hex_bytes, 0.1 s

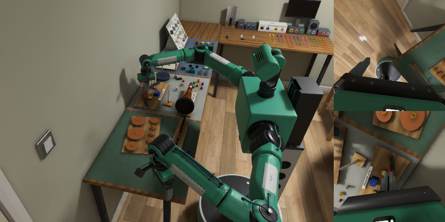R -130 969 1474, 1 100 0, -93 0 -37, 3. L -14 832 594, 0 100 0, -46 0 89, 110. Base. Camera 1116, 0 62 78, 100 -1 0

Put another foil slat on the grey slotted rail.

7F181680E800800800FEE8067FD804800800800000800800800
